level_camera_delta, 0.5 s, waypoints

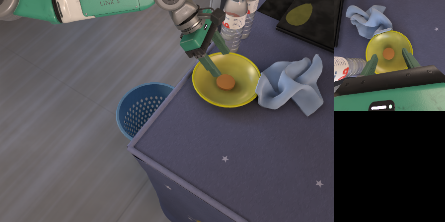R 110 609 522, 56 80 -23, -37 0 -93, 68. Camera 1384, -3 85 52, 100 4 0

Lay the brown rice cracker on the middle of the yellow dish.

R484470500500500500500
